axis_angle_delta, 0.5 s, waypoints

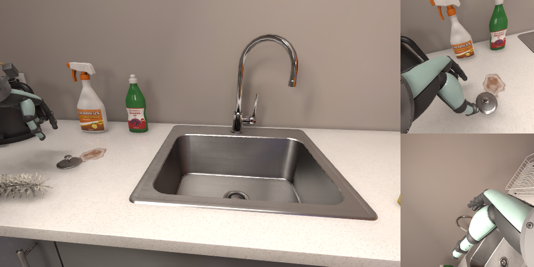R 397 -250 1374, 71 71 -3, 71 -71 -1, 96, tips 15 -12 123, 21 106 124, 4 106 125, -13 107 122. L 662 494 1020, 8 -30 -95, -96 -28 1, 42, tips 15 -8 124, 15 -86 125, 6 -44 75, -10 -40 66. Camera 139 10 1242, 92 10 -38, 11 -99 0

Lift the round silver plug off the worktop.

right position: 0.0 0.0 0.0
left position: 0.8 -2.9 -6.3; rotation: 0.01 -0.02 -1.00 8.2; gripper: 3.0; thumb: 0.0 -0.9 0.0; index: 0.0 1.2 0.0; middle: 0.0 0.0 0.0; ring: 0.0 0.0 0.1
